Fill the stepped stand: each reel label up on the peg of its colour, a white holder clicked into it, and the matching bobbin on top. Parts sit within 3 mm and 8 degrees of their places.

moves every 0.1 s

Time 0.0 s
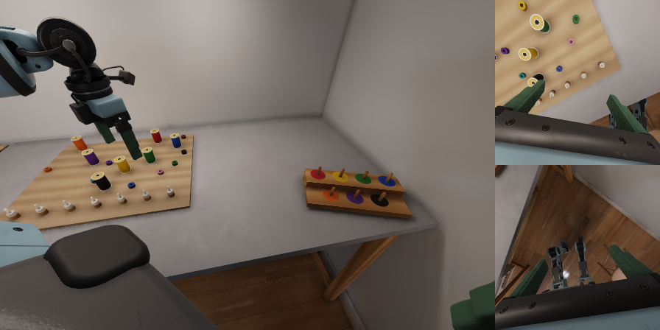C540 R554552252500600500583500445110e615515207 L422568345501600501584500445110e367522290 E534540

hold
B501501503
B504505510
B508511520
B512516531
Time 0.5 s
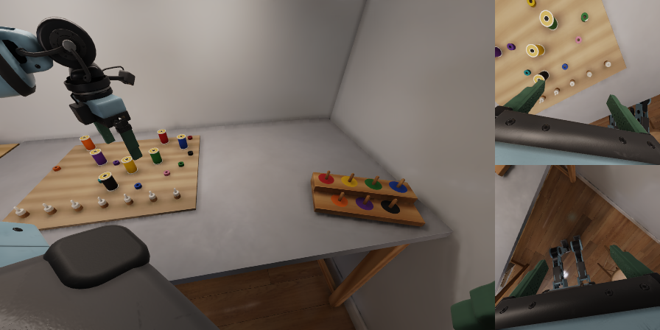C540 R554552252500600500583500445110e615515204 L421568345501600501584500445110e368522291 E534540

B516521540
B519525549
B521529556
B523533562
B525536567
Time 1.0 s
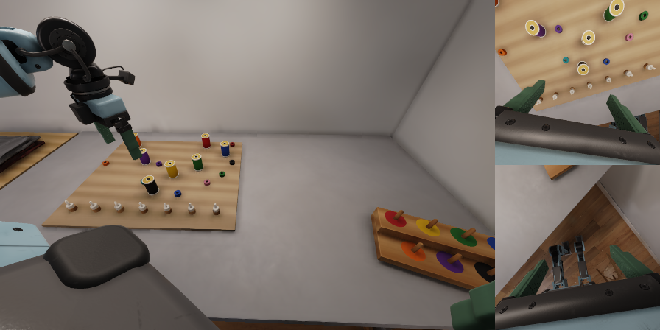C540 R554552252500600500583500445110e615515201 L421568345501600501584500445110e370522291 E534540

B526537571
B526538573
B527539574
B527539573
B526537570
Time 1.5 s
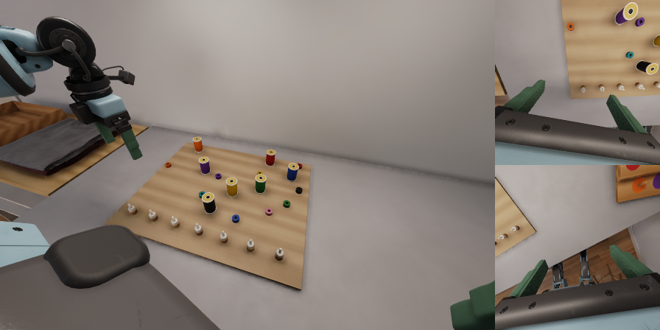C540 R554552252500600500583499445110e616515200 L422568345501600501584500445110e370521290 E534540

B524535567
B522532562
B520529555
B518524547
B515520539
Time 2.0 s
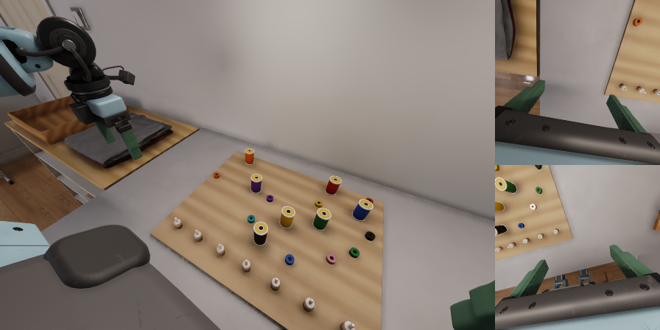C540 R554552251500600499583499445110e615515203 L422569345501600501583500445110e369521290 E534540

B512515530
B508510520
B504505510
hold
hold
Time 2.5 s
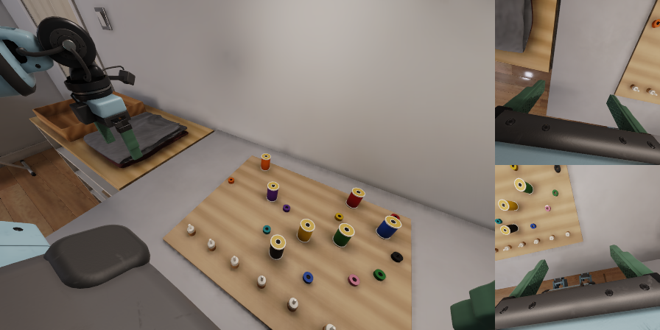C540 R554552252500600500583499445110e615515207 L422568345501600501584500445110e367522290 E534540

hold
hold
hold
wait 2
E496501
E479503
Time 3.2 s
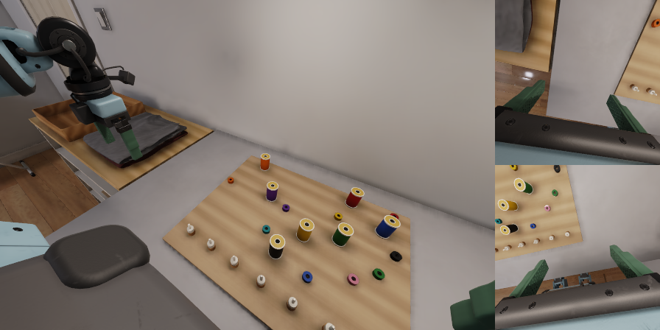C540 R554552252500600500584500445110e615515207 L421568345501600501584500445110e367522290 E534540

E451508
E417513
E386518
E364521
E355522
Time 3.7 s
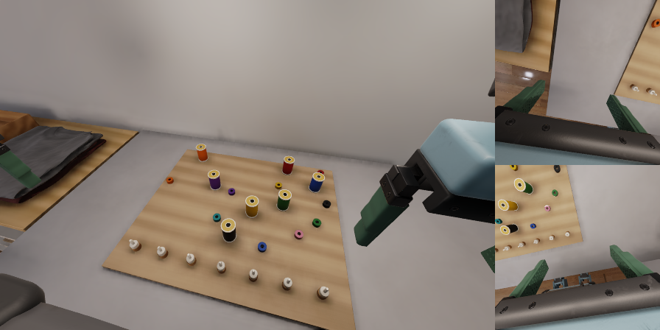C543 R543551271500600500598500478110e615514251 L385567310500600501598500479110e354520239 E513543

E359521
E375519
E403515
E439510
hold
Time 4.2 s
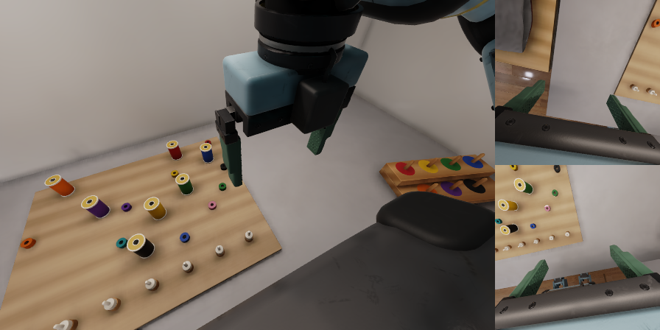C549 R506549291500600500588500547110e574512323 L361565219500600501588500547110e383518145 E472550

hold
hold
hold
hold
hold
R487506497500500500460
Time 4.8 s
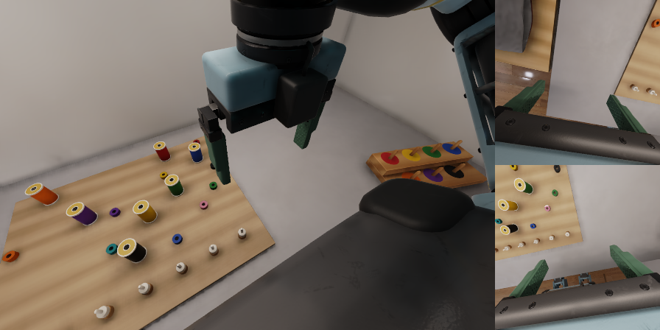C550 R503549291500600500586500550110e571511326 L361565214500600501586500551110e386518141 E470550

R474513493500500500460
R463518491500500500460
R458520490500500500460e457501500
R457522489500500500472e456500497
R456522489
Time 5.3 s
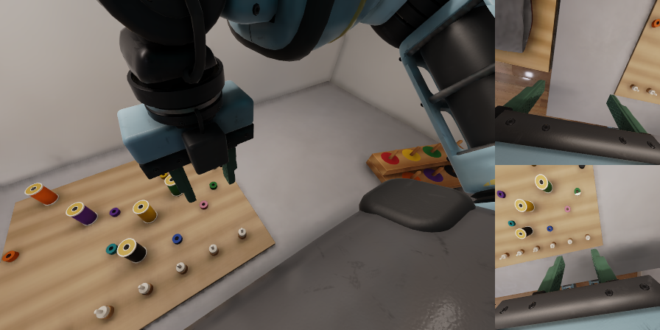C550 R482560286501600500586499550048e550512326 L361565214500600501586500551110e387518141 E470550

R455522489500500501500
R456522489
R456522489
R456523489e459509487
R457524489e461509485
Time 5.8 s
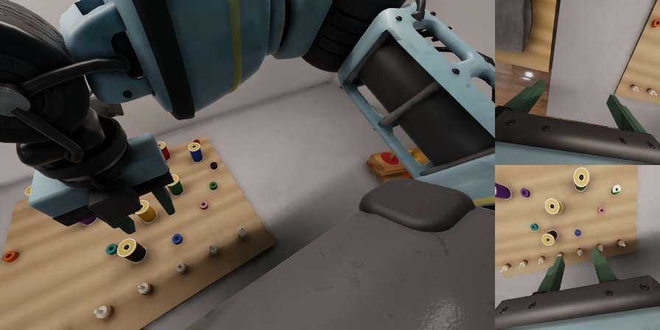C550 R459572280501600500586499550048e526517321 L361565214500600501586500551110e387518141 E470550

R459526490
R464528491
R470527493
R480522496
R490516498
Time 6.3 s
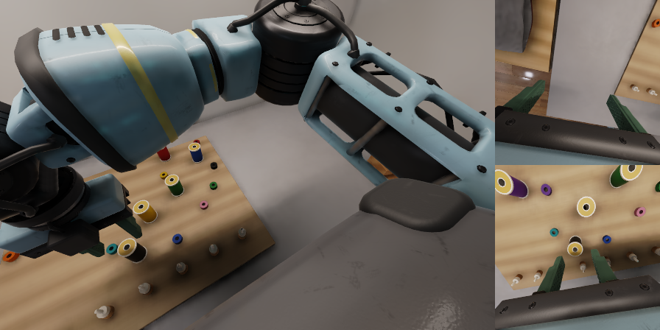C550 R443585276501600500587499550048e511525314 L361565214500600501586500551110e387518141 E470550

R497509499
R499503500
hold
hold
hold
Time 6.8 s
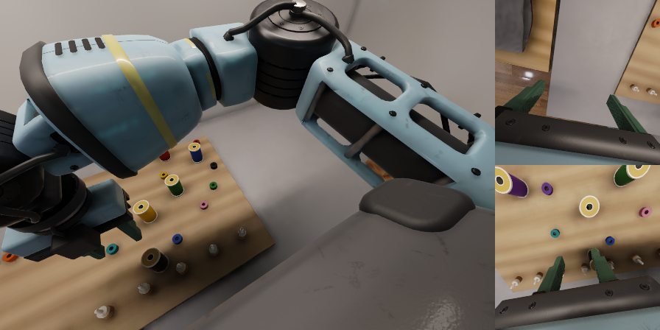C550 R443587276500600500587500550048e510526314 L361565214500600501586500551110e387518141 E470550

hold
hold
hold
R503500500500493500500
R506501499500486500500
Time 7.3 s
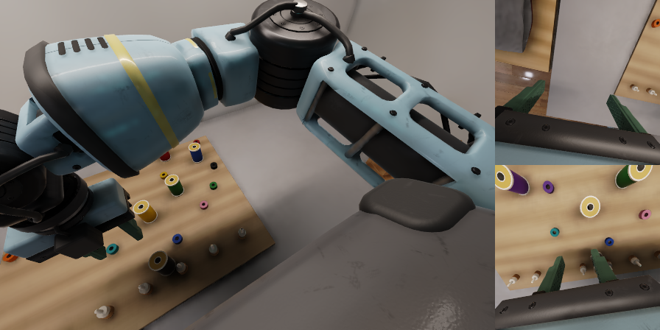C550 R443587276500600500583500556048e510526314 L361565214500600501586500551110e387518141 E470550

R508501497500483500500
R509500496500483500500
R510500496500484500500
R512501496500484500500
R513501496500484500500
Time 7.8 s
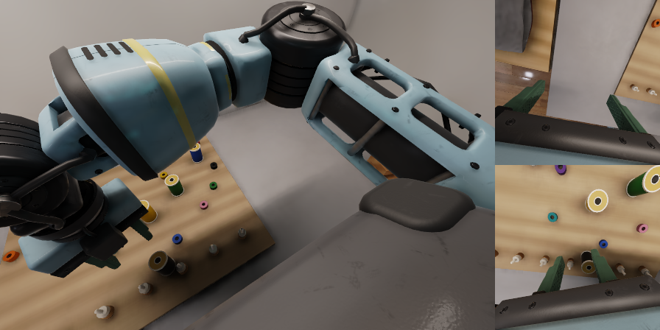C550 R449587274500600500562500579048e513528317 L361565214500600501586500551110e387518141 E470550

R513500496500484500500
R512500496500484500500
R511501496500484499500e505499503
R510502496500484499500e503500502
R509501496500483500500e504502503
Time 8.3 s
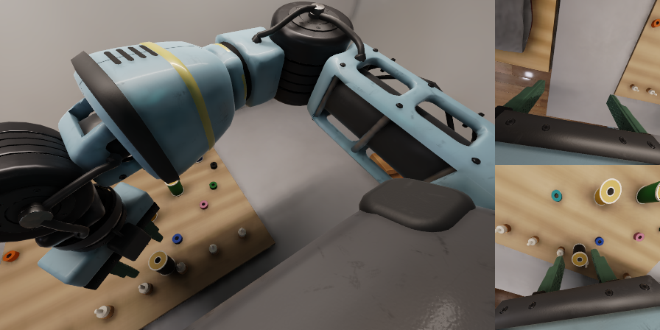C550 R455588272501600500535499594048e516528319 L361565214500600501586500551110e387519141 E470550

R507501497500483500500e503501502
R507503498500484500500
R505502499500484500500
R504502499500484500500
R503502499500484500500
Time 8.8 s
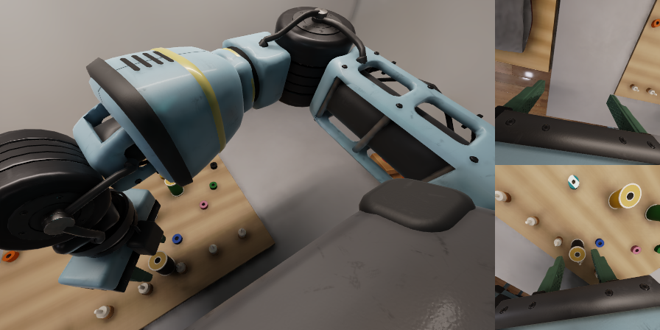C550 R458589271500600501505499600048e517529320 L361565214500600501586500551110e387518141 E470550

R502502499500485500500
R501501500500491499500
R500500500
R500500500500500500500
hold
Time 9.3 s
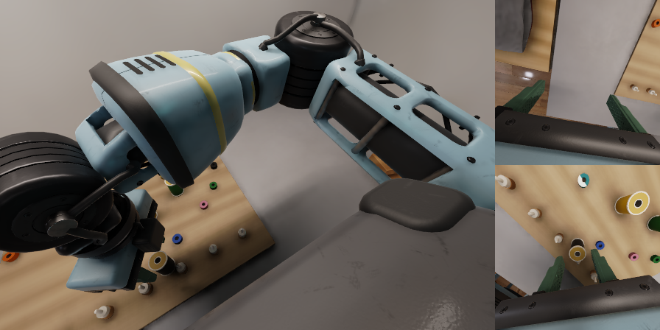C550 R458589271501600500494500600048e517530320 L361565214500600501586500551110e387518141 E470550

R500500500
hold
R500502500
R499509500
R499517499
R500520499
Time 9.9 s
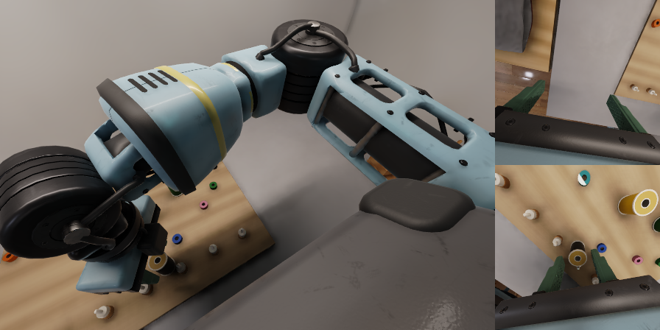C550 R458594270501600500494500600048e517532320 L361565214500600501586500551110e387518141 E470550

R500518500
R500512500
R500506500
R500502500
hold
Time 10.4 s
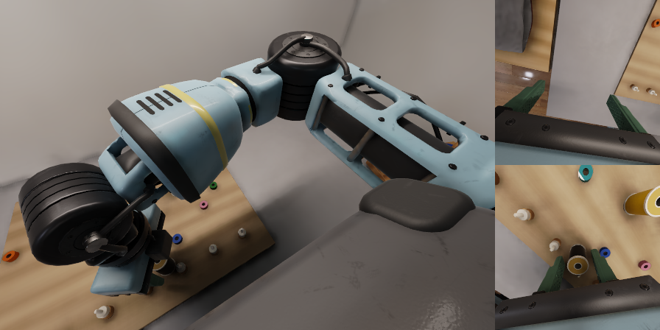C550 R458598271501600500494500600048e517536320 L361565214500600501586500551110e387518141 E470550

hold
R500500500500500500460
R500500500500499500460
R500500500500499500460
R500500500500500500469
hold
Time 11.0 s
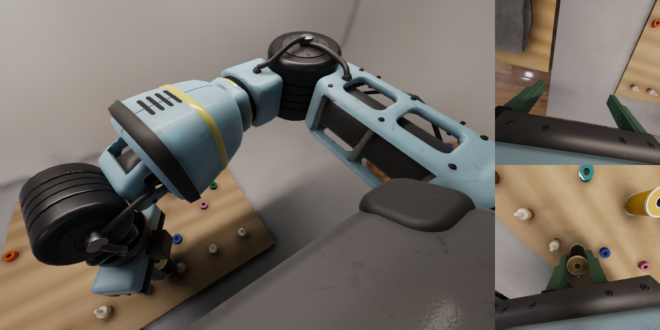C550 R458598271501600500493500600031e517536320 L361565214500600501586500551110e387518141 E470550

hold
R500491500
R500480500
R502467503500502500500e506479500 Le500500500
R507459507500504500500e512474502
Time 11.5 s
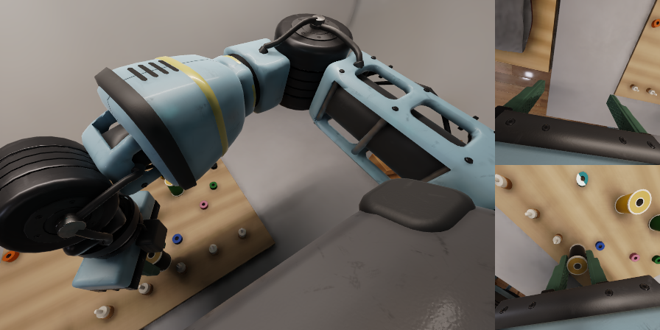C550 R459588271500600500495500600031e518531320 L361565214500600501586500551110e387518141 E470550

R517458515500509500500
R527466523500513500500
R535479529499515500500
R540490532500515499500
R543497533500515499500e553498514
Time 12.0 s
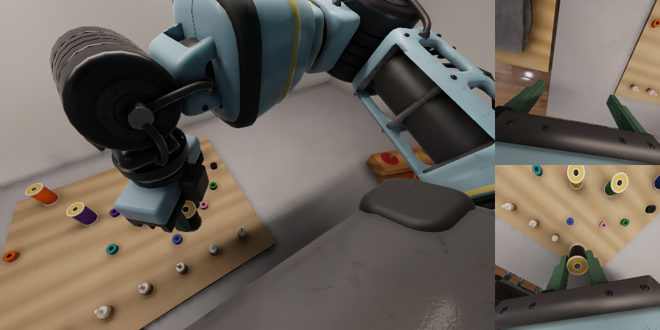C550 R476575285500600500520500598031e537524327 L361565214500600501586500551110e386518141 E470550

R543499533500515500500e556501511
R544500532500515500500e557503507
R544500531500515499500e557503503
R544500530500515499500
R545500530500515499500
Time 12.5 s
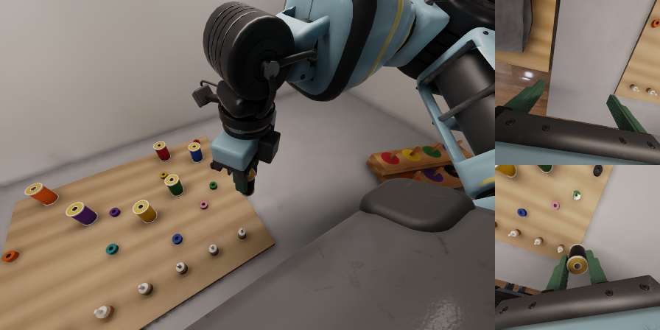C550 R497575301500600500544500590031e569525331 L361565214500600501586500551110e387518141 E470550

R546500529500515500500
R547500527500515500500e557507485
R548500525500515499500
R548500523500515499500
R549500522501515499500
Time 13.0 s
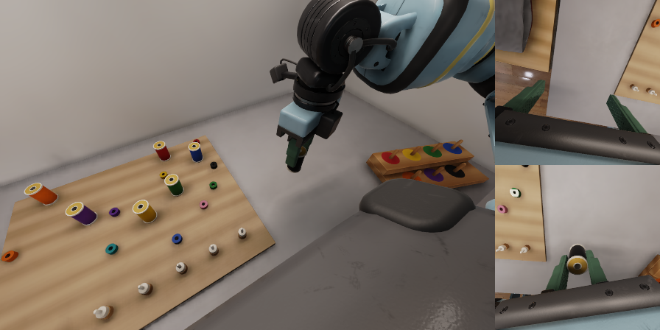C550 R525575316500600499569501572031e599531322 L361565214500600501586500551110e387518141 E470550

R551500520501515499500
R551499518500515500500
R551499516500515500500
R552500514500515499500
R553500512500515499500
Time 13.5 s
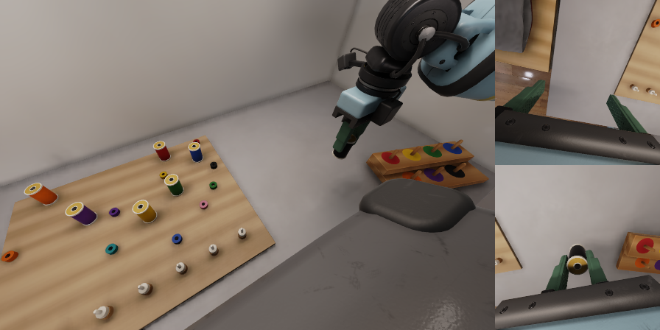C550 R553574325499600499587501550031e623539305 L361565214500600501586500551110e387518140 E470550

R553500510500515499500
R553500508500515499500
R553499507500515500500
R554499505500515500500e518515463 Le500500499
R554500503501515499500e515512465
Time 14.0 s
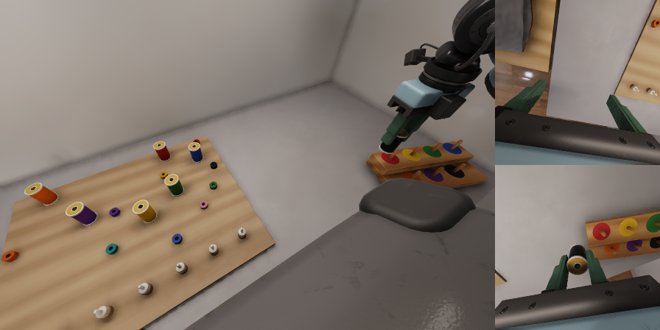C550 R579574329499600499597501526031e637546284 L361565214500600501586500551110e387518141 E470550

R554500502500515499500e514504464
R554500501500516499500e512494463 Le500498501
R554499500500516499500e510487463
R554499499500515499500e508481464
R554499499501514500500e505476466
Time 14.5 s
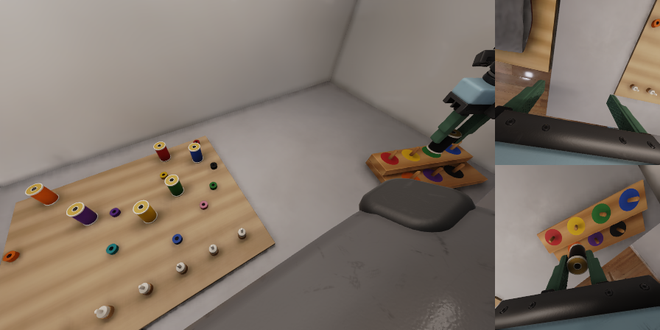C550 R611575330499600499600501495031e643543264 L361565214500600501586500551110e387518141 E470550

R554500498500515500500e502472471
R553501498500515499500e500476477
R549506497501515499500e500489483
R543512497501514499500
R528515498500510500500
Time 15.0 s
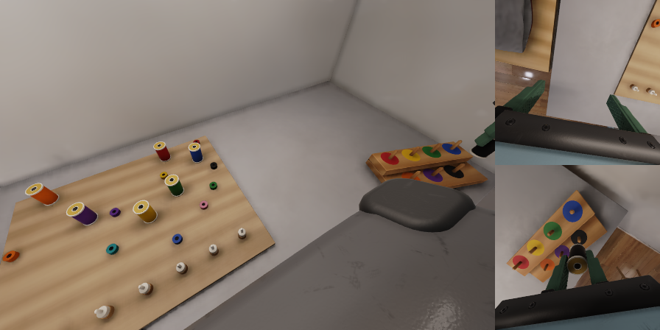C550 R637579329499600500595501468031e643534252 L361565214500600501586500551110e387518141 E470550

R513515499500505500500
R504510500
hold
R500501499
hold
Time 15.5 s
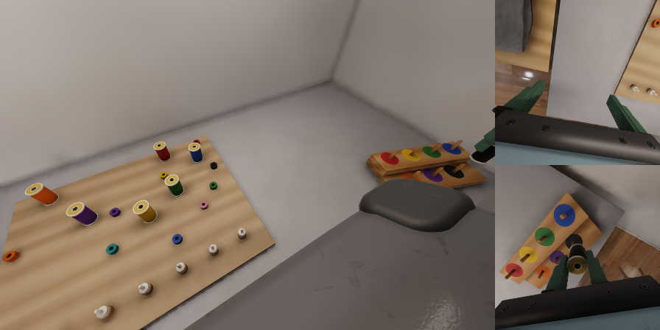C550 R639582328499600500594501466031e643535251 L361565214500600501586500551110e387518141 E470550

hold
hold
R495509503
R492517505
R494515504
R498507501
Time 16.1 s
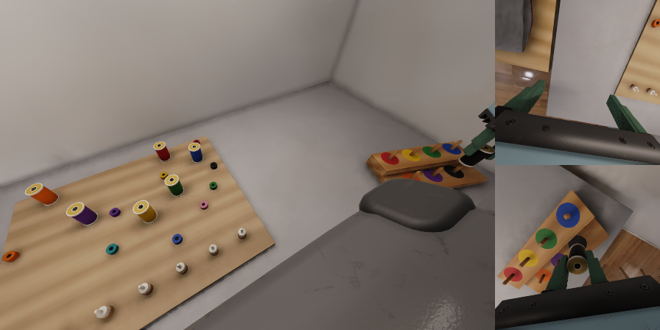C550 R637587330499600500594501466031e643535252 L361565214500600501586500551110e387518141 E470550

R500505500
R500508500
R500515500e500504501
R500520500e501507499
R500516500
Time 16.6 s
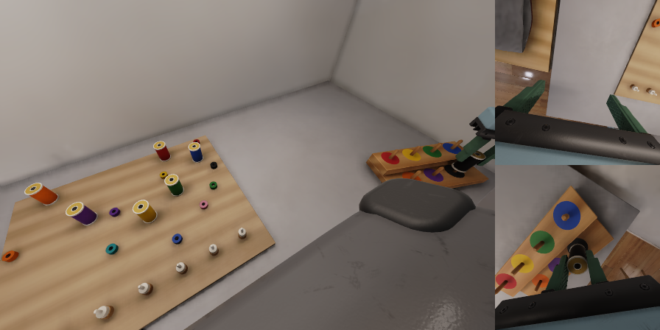C550 R637593330499600500594501466031e644537252 L361565214500600501586500551110e387518141 E470550

R500510500
hold
hold
hold
R500500500500500500518
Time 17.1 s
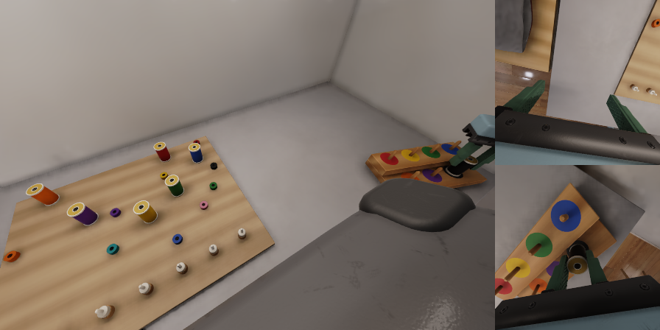C550 R637597330499600500594501466031e644537252 L361566214500600501586500551110e386518141 E470550

hold
hold
hold
R500494500
R500482500
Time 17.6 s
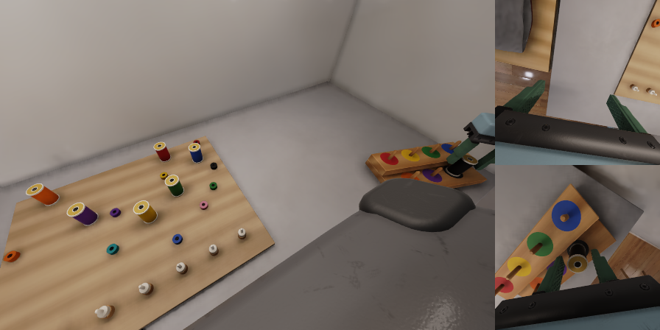C550 R637595330499600500594501466049e643537252 L361566214500600501586500551110e386518141 E470550

R497470500
R491460501e499496504
R479459502e499497508
R466466503e499498513
R455476504500499500500e499497515
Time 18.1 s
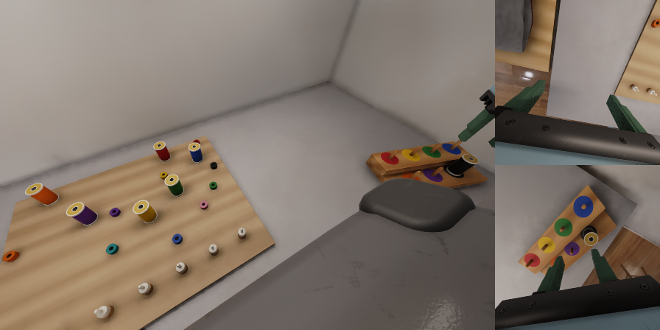C550 R626575331499600500594501466049e643535255 L361565214500600501586500551110e387518141 E470550

R449487505e497490519
R446496505500499500500e496490522
R446501504e496498525
R446503504500498501500e495505530
R446504504
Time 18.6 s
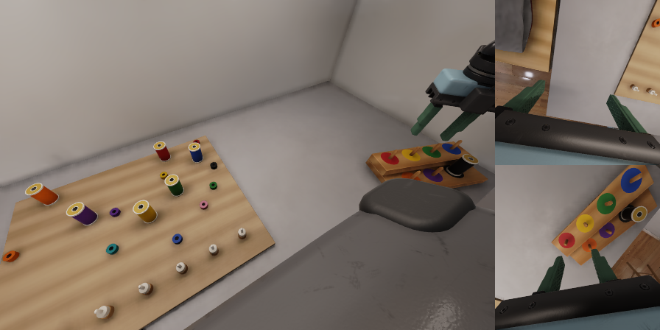C550 R597573333499600500595501468049e641533268 L361565214500600501586500551110e387518141 E470550

R446503505
R446503505500499500500
R446504504
R446504504500499501500
R446504505500499501500
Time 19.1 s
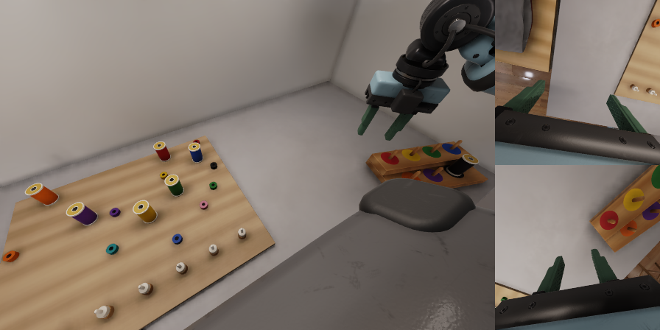C550 R568575335499600500595500470049e633539291 L361565214500600501586500551110e387518141 E470550

R446503505
R446503504500499500500e464517546
R446503504e461514542
R446503505500499501500e456512539
R446504504500498501500e455506534
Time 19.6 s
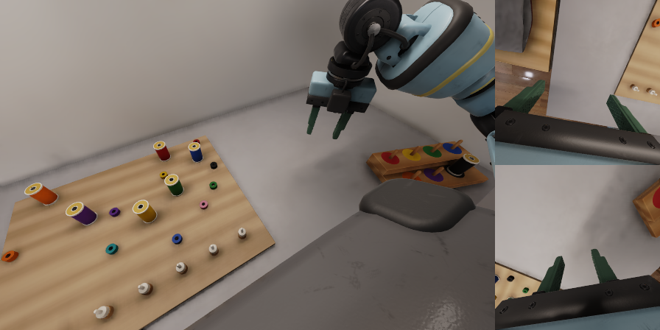C550 R539576337500600500596500472049e612548316 L361565214500600501586500551110e387518141 E470550

R446504504e457498529
R446503504500499500500e455489526
R446503504500499500500e453490523
R446503504e455488518
R447504504500499501500e453491515
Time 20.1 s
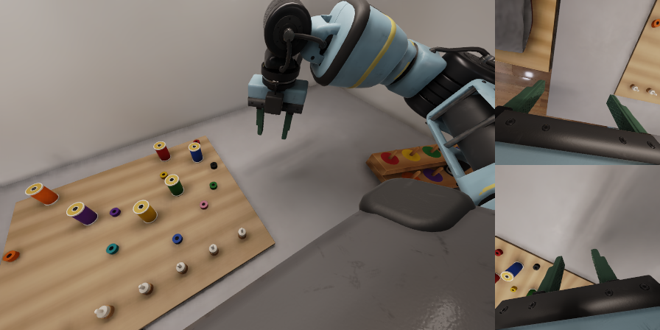C550 R509579339500600500596500473049e586545329 L361565214499600501586500551110e387519141 E470550

R447503505500498501500e452496512
R446504504e450500509
R446503505
R446505505501499500500
R447506504
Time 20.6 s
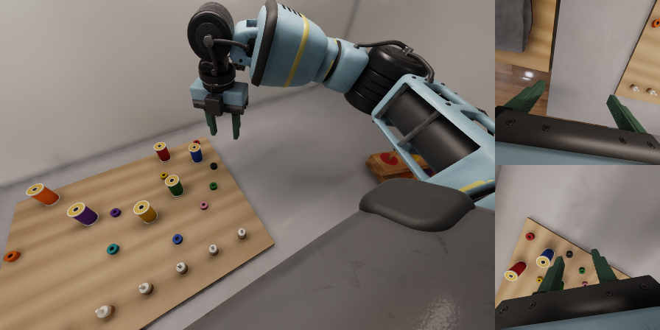C550 R480581341500600500597500476049e558543333 L361566214500600501586500551110e386518141 E470550

R449509504500499501500
R453513504500498501500
R464516503
R480516502
R492513502
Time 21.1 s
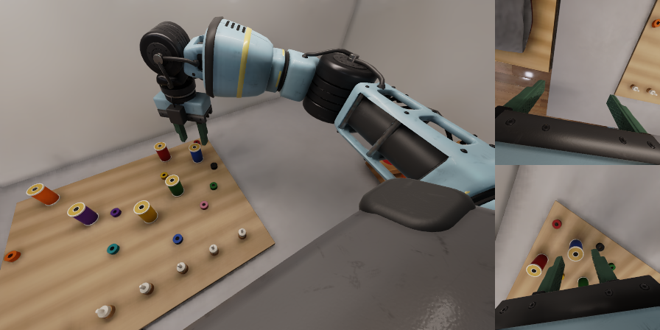C550 R461588342500600500597500477049e538545330 L361566214500600501586500551110e387518141 E470550

R498507501
R500502500
R500500500
hold
hold
R499509499
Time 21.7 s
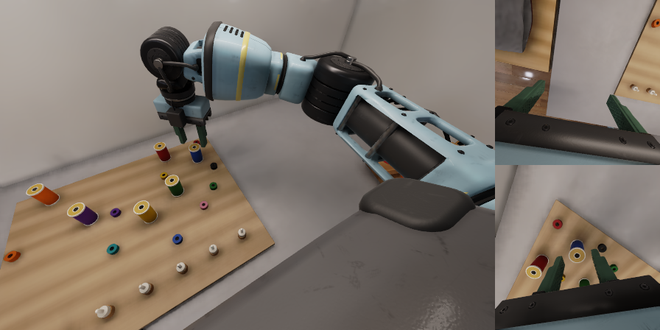C550 R461589342499600500597500477049e537546330 L361566214500600501586500551110e386518141 E470550

R498518499
R498521499
R500518499
R500512500
R500506500
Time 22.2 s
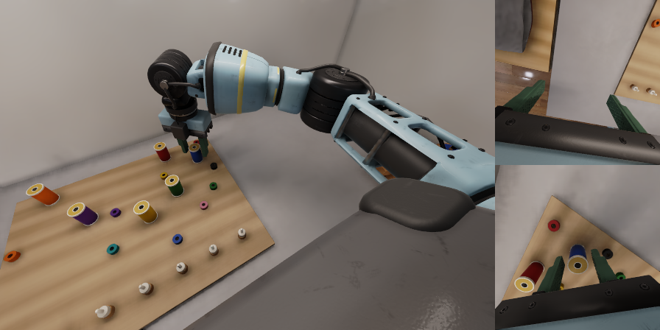C550 R460598342499600500597500477049e537551330 L361566214500600501586500551110e386518141 E470550

R500502500
hold
R500500500500500500460
R500500500500500500460
R500500500500500499460
R500500500500500499466
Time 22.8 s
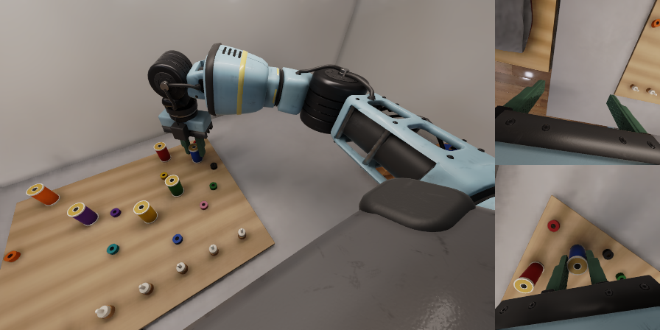C550 R460599342500600500597500477030e537551330 L361566214500600501586500551110e386518141 E470550

R500500500500500500500
hold
hold
hold
R500492500
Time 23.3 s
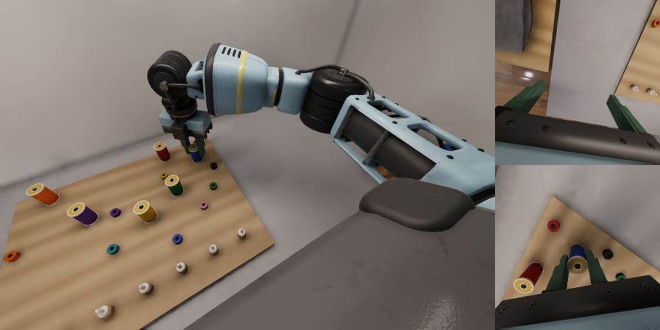C550 R460598342500600500597500477030e537551330 L361566214500600501586500551110e386518141 E470550

R502483500
R514481500500502500500
R528485501500504500500
R541488501500504500500
R549490501500504500500
